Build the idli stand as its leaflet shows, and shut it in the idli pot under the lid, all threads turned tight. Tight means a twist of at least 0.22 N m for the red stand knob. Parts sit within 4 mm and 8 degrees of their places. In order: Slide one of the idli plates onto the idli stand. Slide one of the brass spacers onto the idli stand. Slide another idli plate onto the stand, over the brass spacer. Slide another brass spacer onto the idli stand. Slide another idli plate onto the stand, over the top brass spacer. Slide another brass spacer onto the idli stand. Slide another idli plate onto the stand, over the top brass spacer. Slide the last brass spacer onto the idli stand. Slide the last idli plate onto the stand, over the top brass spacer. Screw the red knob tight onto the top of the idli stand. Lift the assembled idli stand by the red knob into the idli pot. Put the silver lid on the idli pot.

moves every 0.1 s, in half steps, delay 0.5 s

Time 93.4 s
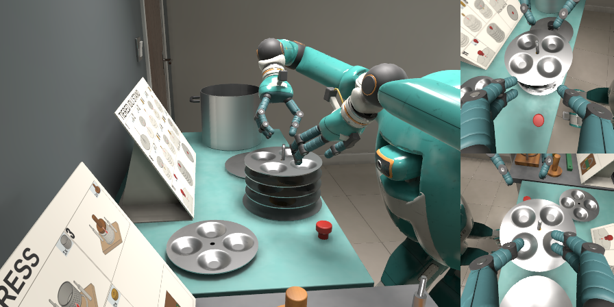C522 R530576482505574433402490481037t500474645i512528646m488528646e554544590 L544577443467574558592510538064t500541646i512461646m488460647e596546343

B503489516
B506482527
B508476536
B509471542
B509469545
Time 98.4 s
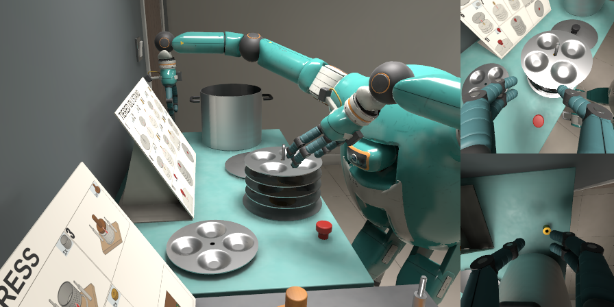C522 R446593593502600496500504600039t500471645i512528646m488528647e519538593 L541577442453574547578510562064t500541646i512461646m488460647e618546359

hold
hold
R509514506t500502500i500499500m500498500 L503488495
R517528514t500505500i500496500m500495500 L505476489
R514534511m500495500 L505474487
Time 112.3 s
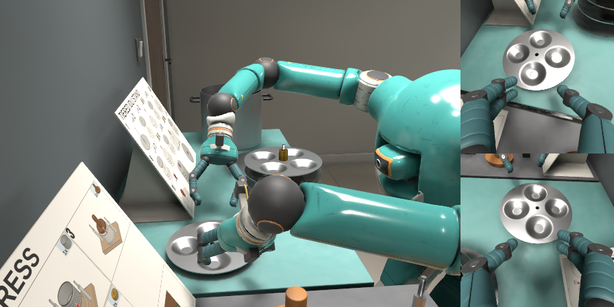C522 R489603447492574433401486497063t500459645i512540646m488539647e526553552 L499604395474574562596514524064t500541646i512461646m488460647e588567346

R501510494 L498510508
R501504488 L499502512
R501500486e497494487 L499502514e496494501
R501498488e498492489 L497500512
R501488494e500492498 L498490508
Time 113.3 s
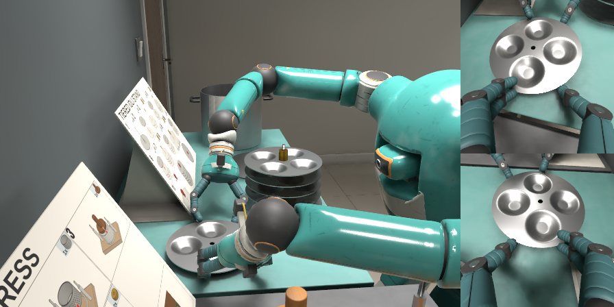C522 R489612443491574433401486498064t500459645i512540646m488540646e525556548 L498613398474574562596513524064t500541645i512461646m488459647e587571347

R514402511 L513400522
R519402517500498500500 L516402526m500502500
R527408527 L526410537m500503500
R534420539500496500500e526460539 L538420550502500500500e513460497
R543440551500494500500 L549440563502496500500
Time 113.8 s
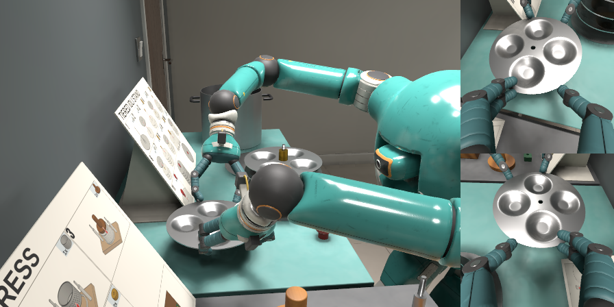C522 R491596445492574433401487497064t500459646i512540646m488540646e527548552 L500597400474574562596514525065t500541646i512461646m488459647e588564346

R550460559500490500500t500500499 L559460571502494500500
R552480566500490500500 L564480577502494500500m500503500
R554490566498490500500 L566492579504494501500
R556496569498490500500m500499501 L566496579504494501500
R556496569500488500500 L565496581502494500500t500499500
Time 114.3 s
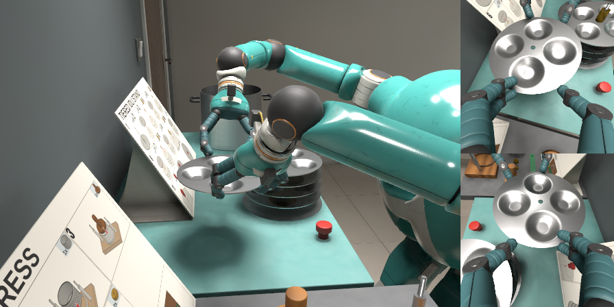C522 R497575453493574433401487496064t500459646i512540646m488540646e531540558 L507576409473574561596514526065t500541646i512461646m488459646e589555346

R556498567500488500500e554498560 L567496581502494500500e500476508
R556500567500490500500m500497500e559498557 L566498579502494500500
R557500563500492500500e561500553 L562502576502496500500
R552504559500492498500t500501501 L557504571
R541506545m500497500 L543504553502500500500
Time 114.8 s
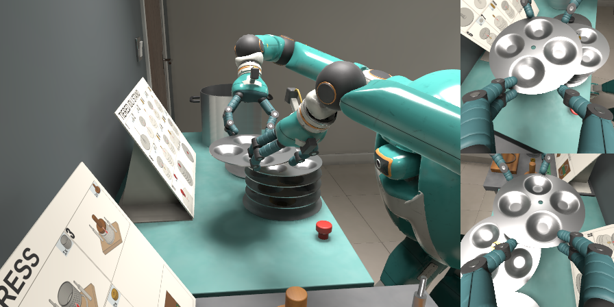C522 R513571474498574433402486488065t500459645i512540646m488541647e545539580 L526573430467574559593514534064t500542646i512461646m488460646e594549344

R529506527500496500500m500497500 L526504537
R516504510 L514502520t500498500
R508500500m500497500 L504500509
hold
hold
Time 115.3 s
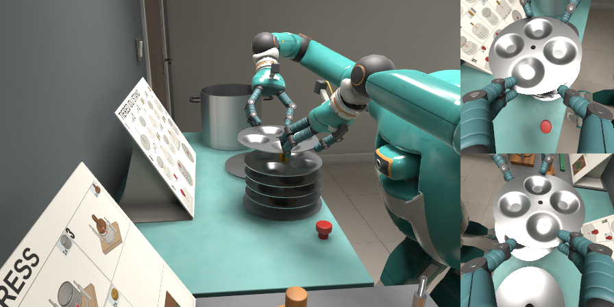C522 R525572490502574433402487483065t500458645i512540646m488541647e559539593 L540574447464574557591514539064t500542646i512461646m488460646e592545346

R505512497m500496500 L501510504
R504524499 L503522505502502500500m500502501
R504526499t500501499 L501524504
R503520497 L499518504
R503516497t500502499 L501516504
R503516497 L501514504
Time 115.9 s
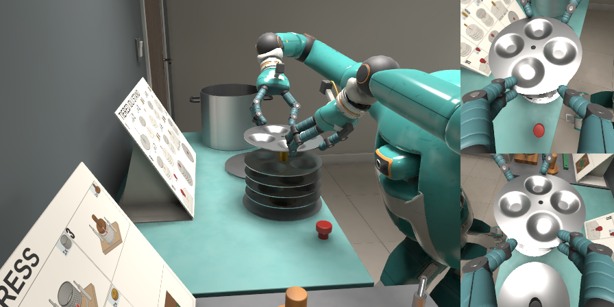C522 R528573493502574433403486482065t500459646i512540646m488541647e564539596 L542575450464574557591514539064t500541646i512461646m488460646e589545348

R503510497
Rt500501500
hold
Lt500498499m500503500
Rt500499501i500502500m500499501 L499500504t500500499i500497500m500501500
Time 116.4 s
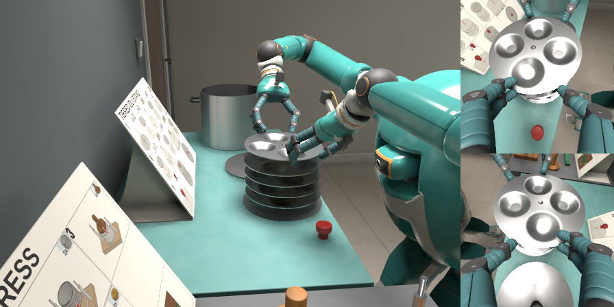C522 R528579493502574433403487482064t500459645i512540646m488540646e564540597 L543581450464574557591514539064t500541646i512461646m488460647e589547347

R503504495 L500504502t500501500m500500499
R503508497t500499501i500502500 L500506500t500502500i500498500m500499500
R501506502t500499500m500499500 L501504494
R497502512m500499500 L503500488
R493494521m500501500 L507492481m500499500
R492484525m500502500 L508484475
R492472525 L508474473
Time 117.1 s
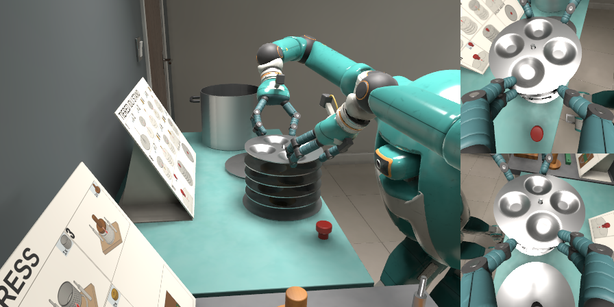C522 R528580493502574433403486482066t500458646i512541646m488540647e564540597 L543582450464574557591514539066t500542645i512458646m488460646e590548347

R495468521 L505468477
R495478513 L503478488
hold
hold
hold
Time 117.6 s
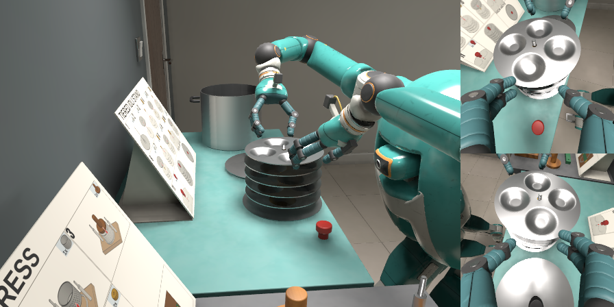C522 R527578498503574433403487482067t500457646i512542646m488541647e568540599 L544580445464574558591514539067t500543645i512458646m488459647e597547343

R508496483t500504500i500496501m500496500 L499490485500504500500t500499500i500501500m500501500
R515490462501498502500t500505500i500495501m500495500 L497478470500510498500t500495500i500503500m500503500e529494488
R525484436503496503500t500505500i500495500 L495468450499514498500t500499500i500501500m500501500e540488489
R532480415505494505500t500505500i500495500m500495500 L496460431499518498500i500501500m500501500e546494486
R537480402508492508500t500504499i500497499m500497499e423474433 L499458416499520496500
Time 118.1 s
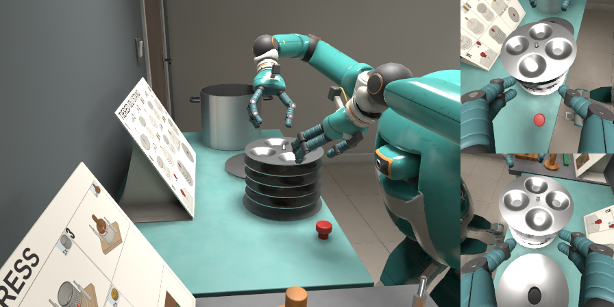C522 R526574500503574433403486481068t500457646i512542646m488541647e568540599 L545576443465574558591514538067t500543645i512458646m488458647e598546343

R542482393512488511500t500502500i500498500e416466412 L504466404499518496500
R543488389515482514500t500504499i500496499m500496499e413462389 L512482406500514498500
R541498388521476517500t500501500i500499500m500499500e418458366 L516502415500512498500
R538512390528466521500e430456344 L515514436
R536530391534458522500t500499500e446462329 L510524459498504500500
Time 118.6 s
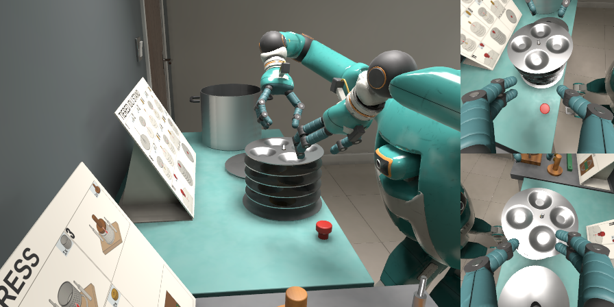C522 R532571487503576434404485478057t500462646i512536647m488536647e559539593 L545569433472574561595512529064t500541645i512460647m488460647e607544340

R530548398536452523500i500501500m500501500 L505528481
R521568408540446522500 L501526494
R512584423541442516500 L500516500
R504592437540444512500 L500506500
R500588457531456507500e507536391
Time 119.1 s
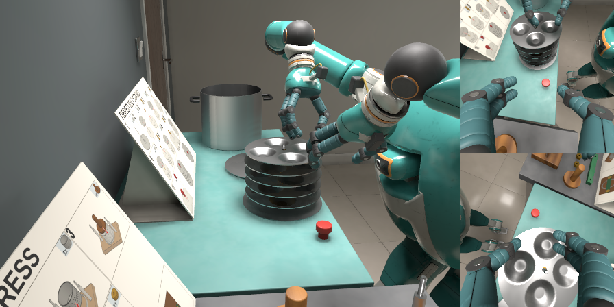C522 R543570457503587451413478455050t500466645i512533646m488533646e536528559 L548566410482574565598510516064t500541645i512460647m488460647e623543338

R498574475522470503500
R496554489510484502500
R499536496
R502518500
hold
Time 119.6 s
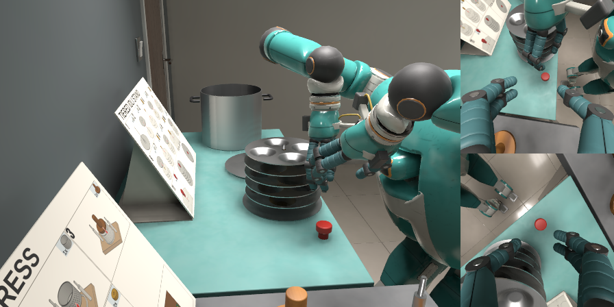C522 R547592433501600493455494411052t500465645i512534646m488534646e532531508 L549571407482574564598510515064t500541645i512460647m488460647e625543337

R500500500
hold
R500502500t500504500i500496500m500496500
R503512497i500495500m500495500
R507524496t500504500i500495500
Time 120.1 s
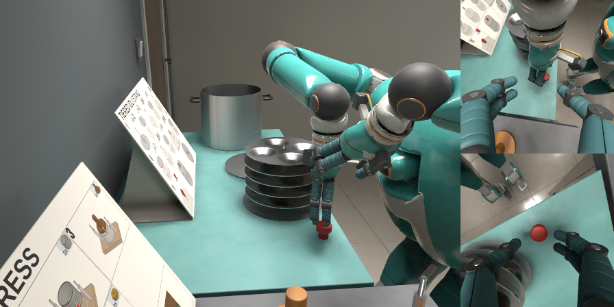C522 R546603431500600500464500407052t500465645i512534646m488534646e532536503 L549571407482574564598510515064t500541645i512460647m488460647e625543337

R505530495t500504500i500495500m500496500
R502528499t500504500i500495500m500496500
R500518500t500504500i500495500m500496500
R500510500t500504500i500495500m500496500
Rt500504500i500495500m500496500
Rt500504500i500495500m500496500
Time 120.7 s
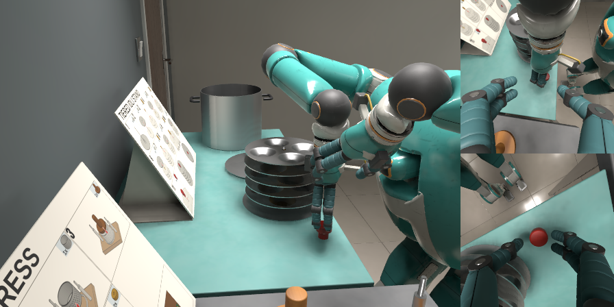C522 R547608430500600500464500407042t500470645i512529647m488529646e531538502 L549571407482574564598510515064t500541645i512460647m488460647e625543337

Rt500504500i500495500m500496500
Rt500504500i500495500m500496500
Rt500499500i500499500m500499500
Rt500504499i500497499m500497499
Rt500510497i500493498m500494498
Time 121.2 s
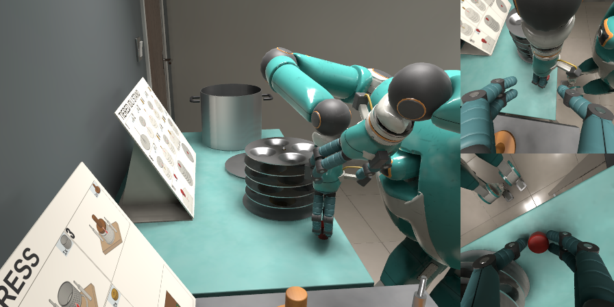C522 R547611430500600500464500407030t500476645i512522647m488524646e531540501 L549571407482574564598510515064t500541645i512460647m488460647e625543337

R500498500t500514495i500491496m500491497 L498498500
R500482500i500491497 L486496499
R498462501500504500500i500490497m500490497 L472492497
R495440505500520500500t500512496e509460512 L461492501
R491422510502538500500e515446514 L457494506
R491416512502552500500 L475500511
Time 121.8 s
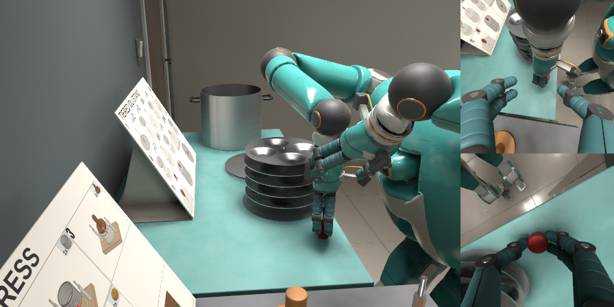C522 R547611430500600500464500407025t500479645i512519647m488521646e531540501 L549571407482574564598510515064t500541645i512460647m488460647e625543337

R491424514502560499500 L499508512
R491428510502562500500 L524506504
R494440509502564500500 L540506495
R494450509502564500500e520460511 L541504491
R492454508502564500500e520462511 L530502493
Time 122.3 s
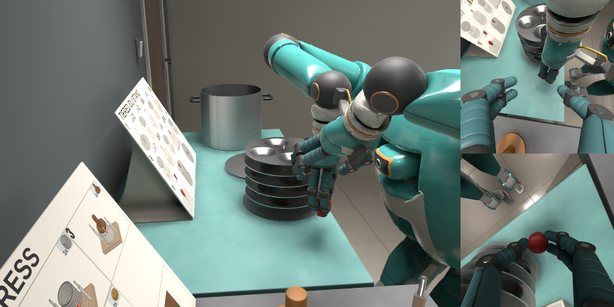C522 R546593432500600500441500419024t500479645i512519646m488521646e534529505 L540570408483574565598510515064t500541645i512460647m488460647e615546338

R492458508502564500500e519466508 L515500495
R492460508502562500500e519468508
R492462508502562500500e519470507
R492464506502562500500e519474508
R494466507501558502500e519474505
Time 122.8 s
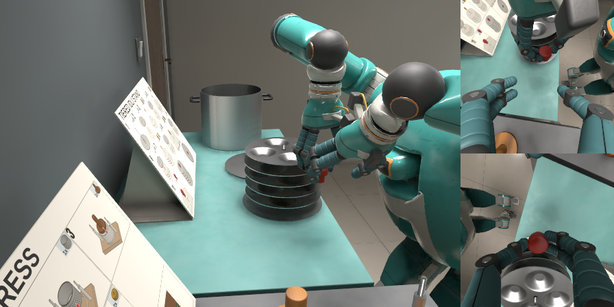C522 R544578434500600500407500462024t500479645i512519646m488521646e537520508 L548571408482574564598510515064t500541645i512460647m488460647e623544337

R494468507501552502500e518478504
R495476505502538500500e514484503
R497486503500522500500
R498494500500510500500
R500498500
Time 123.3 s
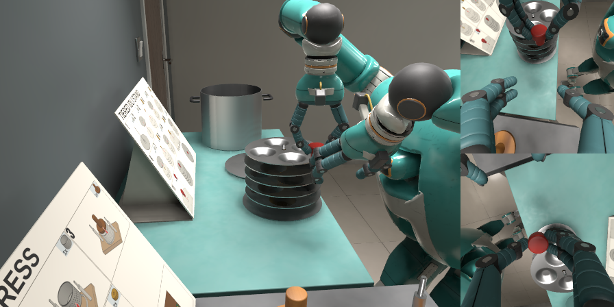C522 R542567436500600500402500521024t500479645i512519646m488521646e543512510 L549571407482574564598510515064t500541645i512460647m488460647e625543337

hold
R500500500
hold
B501495497
B502488492
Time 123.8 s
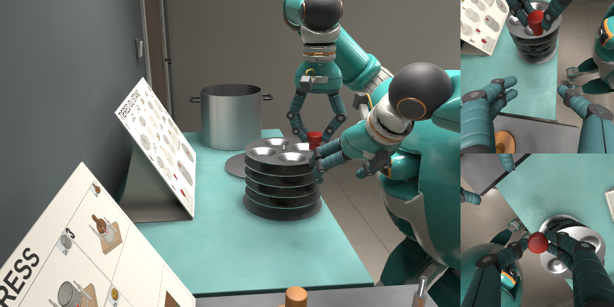C522 R541562437500600500411500545024t500479645i512519646m488521646e546508511 L549571407482574564598510515064t500541645i512460647m488460647e625543337

B503481486
B504474482
L499500504 B504470480
B504470480
B504472481
B503476483
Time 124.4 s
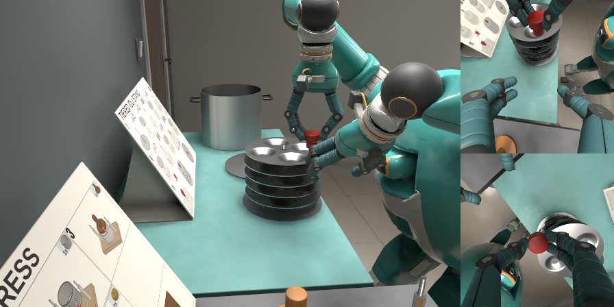C522 R539562444500600500412500547024t500479645i512519646m488521646e545508518 L546571413484574565599510513064t500541645i512460647m488460647e620543342

B503483487
B502491493
hold
hold
hold
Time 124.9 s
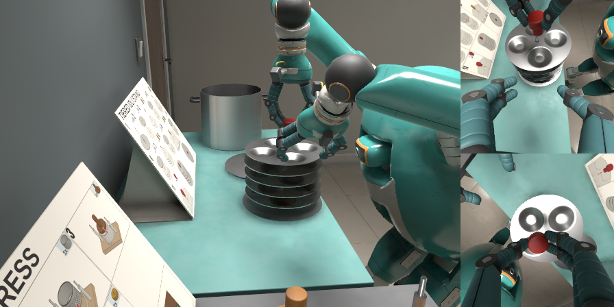C522 R532562465500600500415500553024t500479645i512519646m488521646e543508536 L537571434488574566599510506064t500541645i512460647m488460647e607543356

hold
hold
hold
hold
R502516500
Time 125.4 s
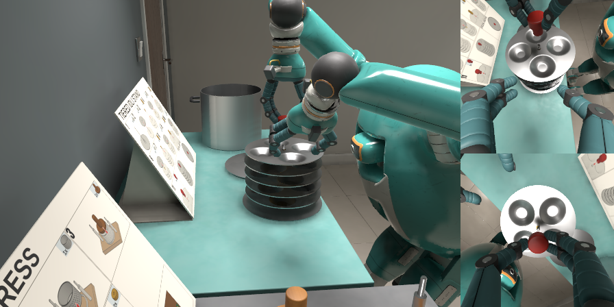C522 R530562469500600500416500555024t500479645i512519646m488521646e542508542 L535571438489574566599510504064t500541645i512460647m488460647e603543361

R502532500
R500534500
R500528500500502500500
R502518500
hold
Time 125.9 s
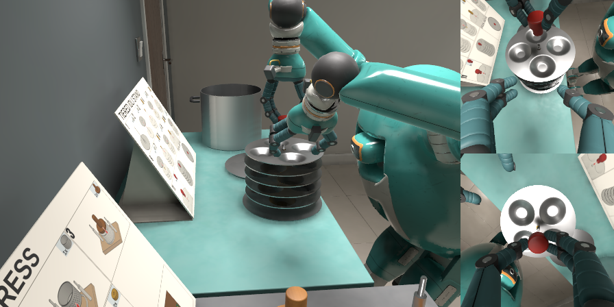C522 R530564469500600500416500555024t500479645i512519646m488521646e542508543 L535571439489574566599510504064t500541645i512460647m488460647e603543361

hold
hold
R498500500
R496502499
R494506499
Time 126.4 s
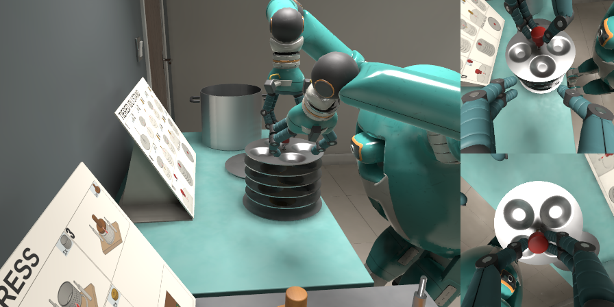C522 R531570470500600500417500555024t500479645i512519646m488521646e540510543 L535571439489574566599510504064t500541645i512460647m488460647e602543361

R496510499
R500510500
R502510500
R500512500
R500512500
R500510500
R500500500
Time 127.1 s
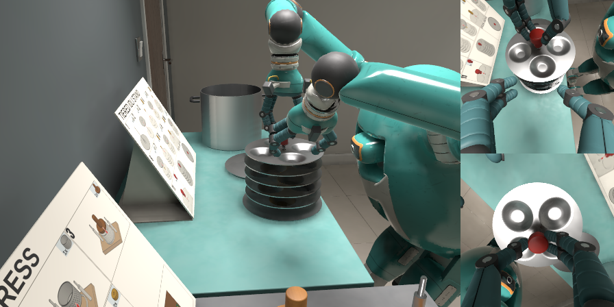C522 R530571469500600500417500555024t500479645i512519646m488521646e540511543 L534571439489574566599510504064t500541645i512460647m488460647e602543361

hold
hold
hold
hold
R499500498
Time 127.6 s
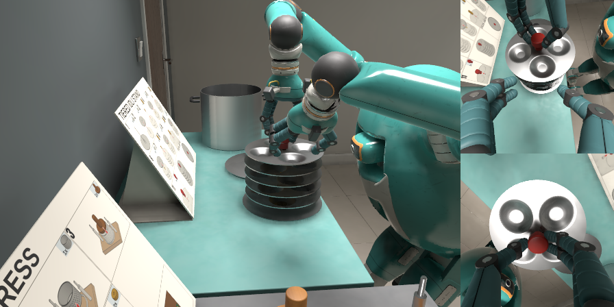C522 R530573470500600500417500555024t500479645i512519646m488521646e539512543 L535571439489574566599510504064t500541645i512460647m488460647e602543361

R499500498500504500500
R499502498500532500500t500510497i500491497m500491498
R498502500500566500500t500509497i500492497m500492498
R498502500502584500500
R498502500502588500500t500509498i500493498m500493498
R498502500502588500500
R500502500502588500500t500508498
R500504500504588501500
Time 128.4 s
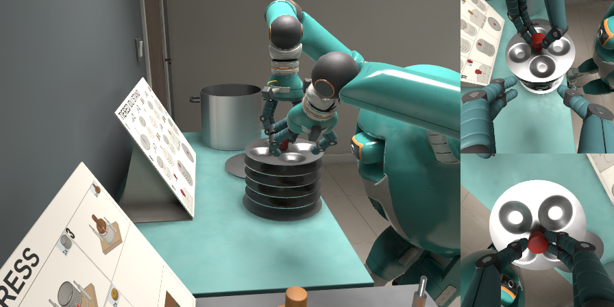C522 R530573469500600500427500569024t500479645i512519646m488521646e540510543 L535571439489574566599510504064t500541645i512460647m488460647e602543361

R500504500504586501500t500507498i500493498m500493498
R500504500502586500500t500506498m500494498
R500502500502586500500i500494498
R502502500504588501500
R502504500504588501500
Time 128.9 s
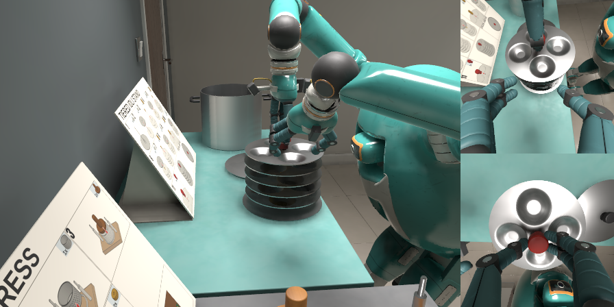C522 R529573470500600500502500600024t500479645i512519646m488521646e545505541 L535571439489574566599510504064t500541645i512460647m488460647e602543361

R502504500502586500500t500507498i500493498m500493498
R502504500502586500500i500492498
R502504500504586501500t500508498m500492498
R502502499504586501500
R502504499502588500500m500493498
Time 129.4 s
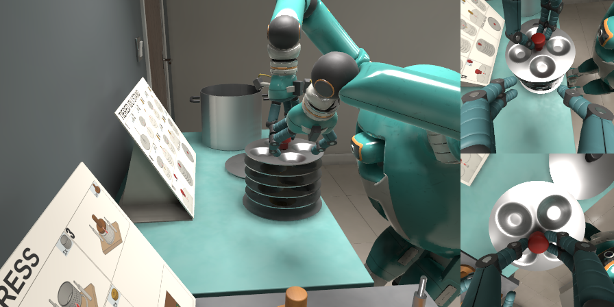C522 R529573470500600500575500566025t500479645i512519646m488521646e551500539 L534571439489574566599510504064t500541645i512460647m488460647e602543361

R502504499501588502500
R502504499502586500500
R502504499502586500500
R502502499502586500500t500507498i500494498m500494499
R502504499502586500500m500495499
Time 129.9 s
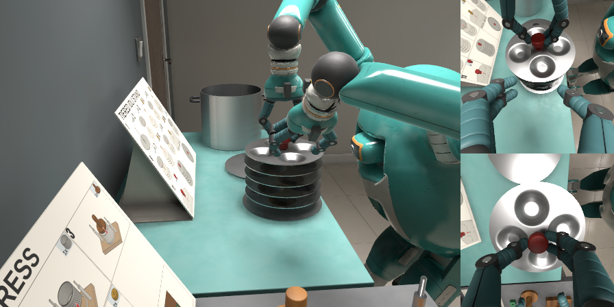C522 R529573470500600500600500498024t500478645i512519646m488521646e557496536 L535571439489574566599510504064t500541645i512460647m488460647e602543361

R500504498502588500500
R500504498502588500500t500507498i500495498
R500504498502582500500
R500504498502552500500
R500504498500520500500
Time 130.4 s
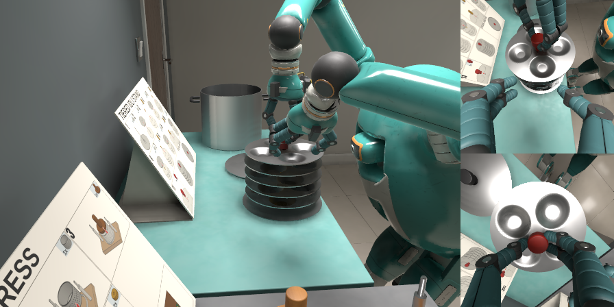C522 R530573470500600500559500420025t500478645i512519646m488521646e559495535 L535571439489574566599510504064t500541645i512460647m488460647e602543361

Ri500494499
Rt500508498m500494499
R500500500500500500500m500494498
Ri500494498
hold
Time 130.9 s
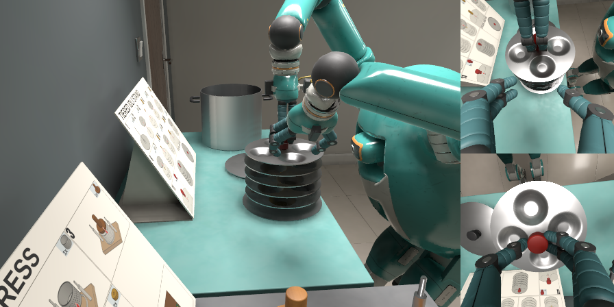C522 R530573470500600500499500400025t500478645i512519646m488521646e559495535 L535571439489574566599510504064t500541645i512460647m488460647e603543361

hold
R500502500500496500500i500495499m500495499e491506502 L498508491499498504500
R500504500500484500500t500504499i500498499m500498499e477514509 L496514481500494508500
R500504500500446500500t500499500i500501500m500501500e454530522 L500518473499488512500
R498502500499408498500t500498500i500502500m500502500e429552533 L503520468498484516500
R496502499497392497500t500497500i500503500m500503500e424564534 L506520466500484518500
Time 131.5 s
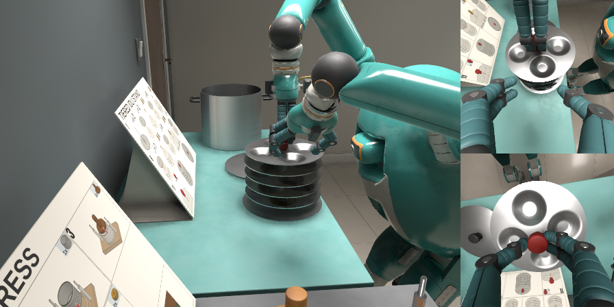C522 R530573470500600500497500400025t500478645i512518646m488520646e558495535 L534571439489574566599510504064t500541645i512460647m488460647e602543361

R494500499496390499500m500503500 L507518469500486518500
R498498500498390500500m500501500 L508514475499488514500
R500498500498390500500 L506508485498492508500
R498500500496392499500i500503500 L502504492
R498500500498392500500m500501500
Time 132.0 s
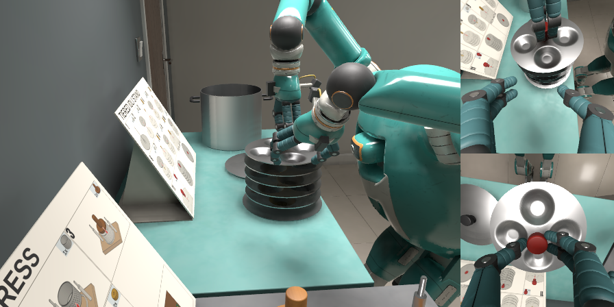C522 R530574470500600501535500406028t500476646i512520647m488522646e549502540 L534575433477573564597519512064t500541645i512460647m488460647e613539361

R500500498498390500500i500502500 L500500500
R501500496498390500500
R500500498498390500500
R502500500498390500500e490516500
R502502500498390500500
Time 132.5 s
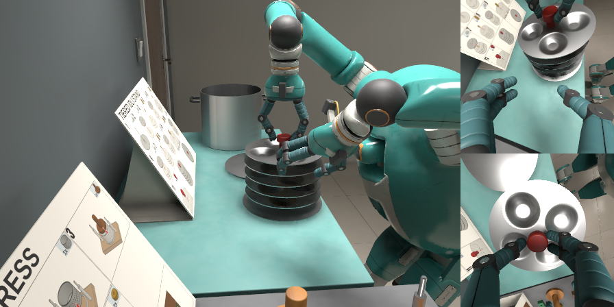C522 R529574470500600500600500493033t500474646i512523647m488524646e537515544 L535578428464571561593530521064t500541645i512460647m488460647e626534364

R502500499498390500500e490518498
R502502499499390498500
R500500500498390500500
R500500500498390500500
R502500500498390500500e490520498
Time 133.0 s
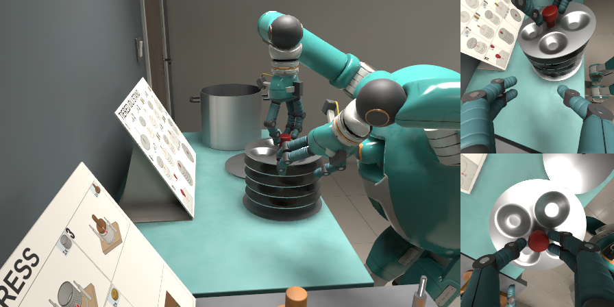C522 R530574470500600500555500583034t500474646i512524647m488525646e533521544 L535578428464571561593530521064t500541645i512460647m488460647e626534364

R501500502498392500500
R501500502498392500500
R500502502498390500500
R500500502498390500500
R500500502498390500500e498506501
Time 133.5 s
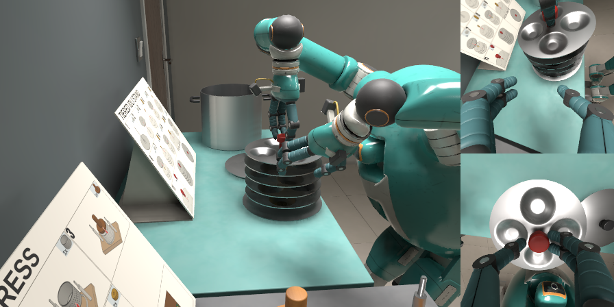C522 R530574469500600500455500589034t500474646i512524647m488525646e529528543 L535578428464571560593530521064t500541645i512460647m488460647e626534364

R500500502498390500500e502494500
R500500502498390500500
R498502500498390500500e500500500
R498500500498390500500e502494500
R498498501498398500500
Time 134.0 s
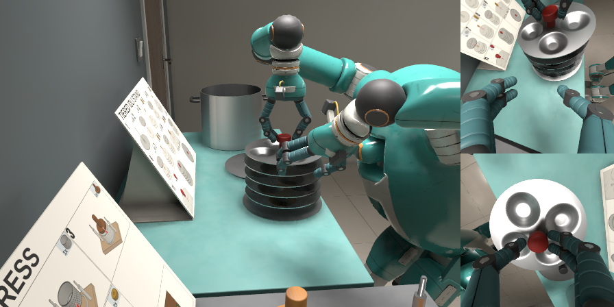C522 R531574470500600500401500516034t500474646i512524647m488525646e527534542 L535578428464571561593530521064t500541645i512460647m488460647e626534364

R500502500498436500500
hold
R500500500
hold
Rt500504500i500496500m500497501
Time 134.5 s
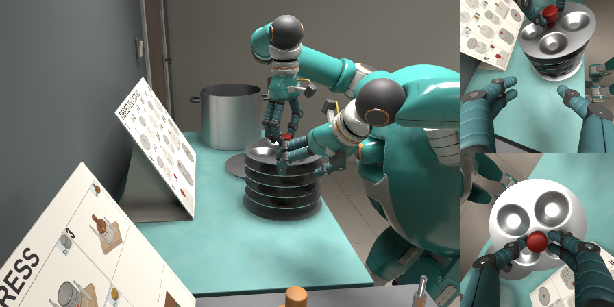C522 R530574470500600500437500422034t500474646i512524647m488525646e527533543 L535578428464571561593530521064t500541645i512460647m488460647e626534364

R500500500500504500500t500505500i500495500m500496501
R500500500502514500500m500496500
R500500502502552500500t500505499i500497499m500497499
R501500502502588500500t500508497i500495498m500495498e506480508
R501500502502604500500t500508497i500494498
R502500500502608500500t500509497i500492498m500494498
